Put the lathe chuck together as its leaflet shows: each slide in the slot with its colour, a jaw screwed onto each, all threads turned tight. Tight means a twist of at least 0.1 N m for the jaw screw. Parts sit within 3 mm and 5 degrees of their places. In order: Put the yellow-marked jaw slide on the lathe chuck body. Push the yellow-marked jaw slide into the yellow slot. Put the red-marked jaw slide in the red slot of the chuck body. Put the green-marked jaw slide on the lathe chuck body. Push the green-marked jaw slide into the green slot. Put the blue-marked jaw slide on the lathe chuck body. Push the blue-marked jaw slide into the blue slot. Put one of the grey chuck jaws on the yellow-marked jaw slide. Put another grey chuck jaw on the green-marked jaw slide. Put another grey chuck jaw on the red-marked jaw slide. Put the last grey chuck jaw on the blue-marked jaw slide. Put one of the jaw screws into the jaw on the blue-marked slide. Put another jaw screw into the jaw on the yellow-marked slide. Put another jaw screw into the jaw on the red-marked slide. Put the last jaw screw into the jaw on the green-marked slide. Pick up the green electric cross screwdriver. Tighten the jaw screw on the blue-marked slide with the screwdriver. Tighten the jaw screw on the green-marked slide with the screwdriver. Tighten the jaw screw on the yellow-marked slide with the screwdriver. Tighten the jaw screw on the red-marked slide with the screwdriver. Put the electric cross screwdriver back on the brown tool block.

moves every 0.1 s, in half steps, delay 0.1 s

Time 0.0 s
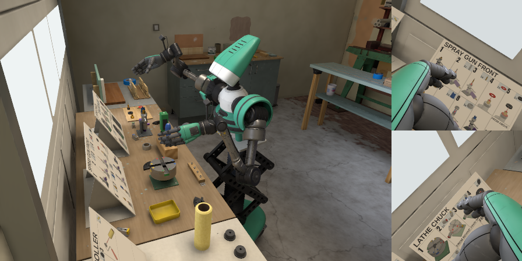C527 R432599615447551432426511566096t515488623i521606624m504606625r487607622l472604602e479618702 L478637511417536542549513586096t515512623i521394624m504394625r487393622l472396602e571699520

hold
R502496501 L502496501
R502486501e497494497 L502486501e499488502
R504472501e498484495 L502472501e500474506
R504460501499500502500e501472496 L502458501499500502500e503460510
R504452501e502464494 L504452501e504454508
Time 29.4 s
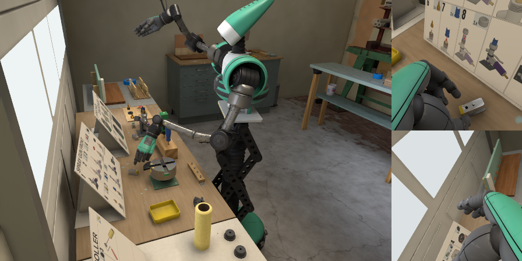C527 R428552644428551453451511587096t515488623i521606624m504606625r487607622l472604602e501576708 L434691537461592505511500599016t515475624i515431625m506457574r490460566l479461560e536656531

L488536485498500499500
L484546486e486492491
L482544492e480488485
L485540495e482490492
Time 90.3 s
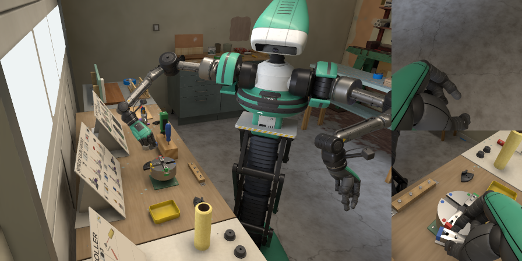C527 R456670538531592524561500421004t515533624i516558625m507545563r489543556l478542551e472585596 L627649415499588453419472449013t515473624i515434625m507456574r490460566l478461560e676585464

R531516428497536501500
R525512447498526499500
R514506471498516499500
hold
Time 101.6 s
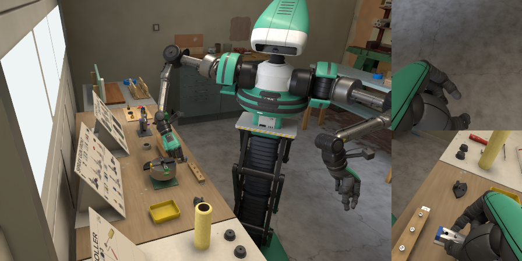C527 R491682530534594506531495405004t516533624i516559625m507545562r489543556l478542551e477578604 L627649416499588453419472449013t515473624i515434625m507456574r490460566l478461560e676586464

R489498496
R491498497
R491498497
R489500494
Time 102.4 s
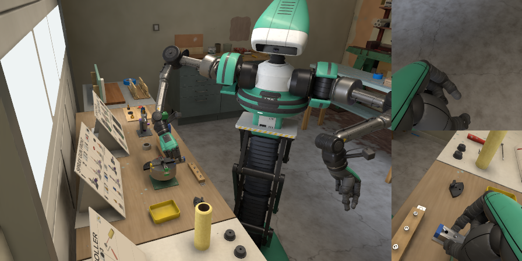C527 R488682529534594506532495405004t518533624i516559625m507545562r489543556l478542551e476579603 L627649416499588453419472449013t515473624i515434625m507456574r490460566l478461560e676586464

hold
hold
hold
Rt498514495i503484494
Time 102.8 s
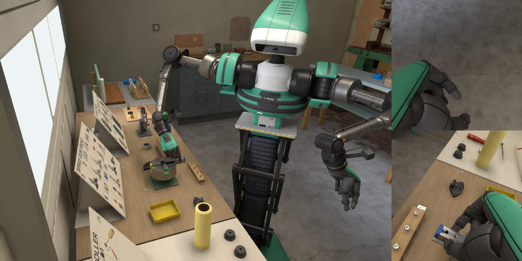C527 R488682529534594506531495405004t517533624i516559625m507545562r489543556l478542551e476578603 L627649416499588453419472449013t515473624i515434625m507456574r490460566l478461560e676586464

R502500501
R505500504
R508498503
R508496501
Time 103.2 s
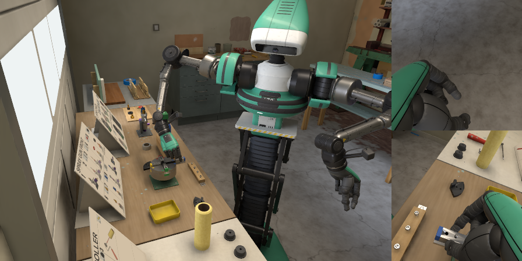C527 R489682530534594506531495405004t515533624i516559625m507545562r489543556l478542551e476578604 L627649415499588453419472449013t515473624i515434625m507456574r490460566l478461560e676586464

R505496498
R497498497
R493498495
R491498497t503515495
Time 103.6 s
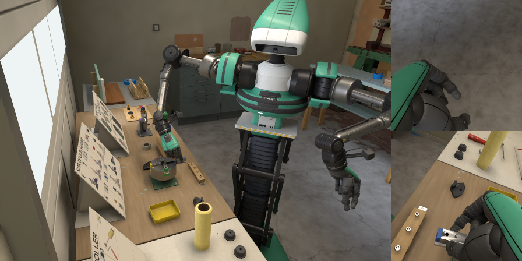C527 R489682529534594506531495405004t514533624i516559625m507545563r489543556l478542551e476578604 L627649415499588453419472449013t515473624i515434625m507456574r490460566l478461560e676586464

R489500496
R487500495
R500498500500500500500
R502500501
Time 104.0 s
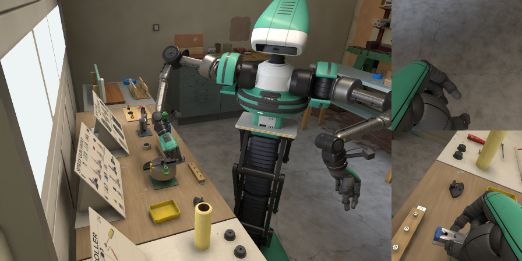C527 R488682529534594506532495405004t515533624i517558625m507545562r489543556l478542551e476579603 L627649416499588453419472449013t515473624i515434625m507456574r490460566l478461560e676586464

hold
hold
hold
hold
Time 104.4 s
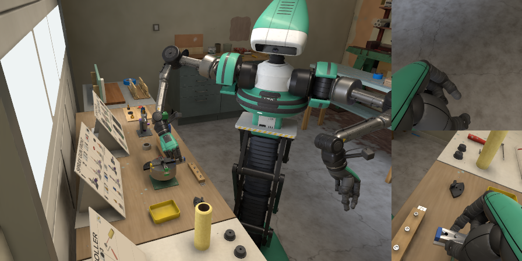C527 R488682529535594506532495405004t515533624i516558625m507545562r489543556l478542551e476579603 L627649415499588453419472449013t515473624i515434625m507456574r490460566l478461560e676586464

hold
R502500501
R507500505
R509498505
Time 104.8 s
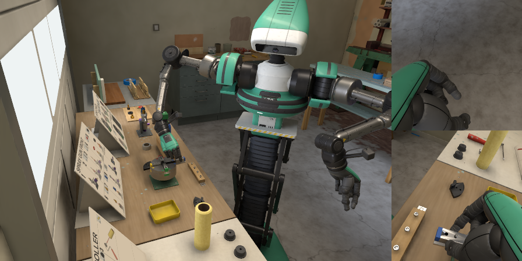C527 R489682529534594506532495405004t515533624i516559625m507545562r489543556l478542551e476579603 L627649415499588453419472449013t515473624i515434625m507456574r490460566l478461560e676586464

R504496508498500499500
R497496508
R492498506
R491498501
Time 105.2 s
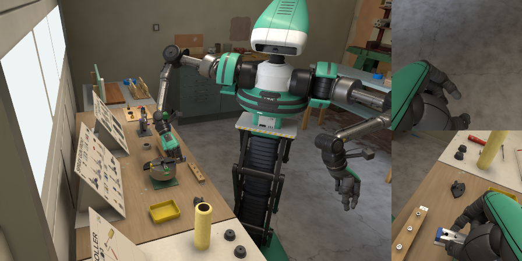C527 R489682530534594505532494405004t515533624i516559625m507545562r489543556l478542551e477578604 L627649415499588453419472449013t515473624i515434625m507456574r490460566l478461560e676586464

R491498497
R489500494t503515495i502485494
R487500494
R500498500500500500500
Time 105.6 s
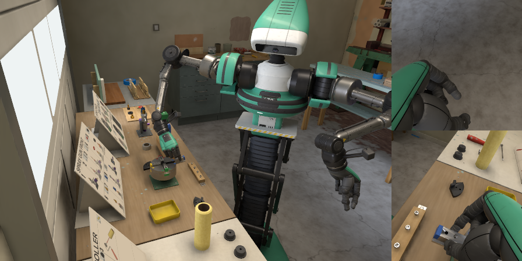C527 R488682530535594506532494405004t517533624i516558625m507545562r489543556l478542551e476578604 L627649416499588453419472449013t515473624i515434625m507456574r490460566l478461560e676586464

R501500503
hold
hold
Rt499515495
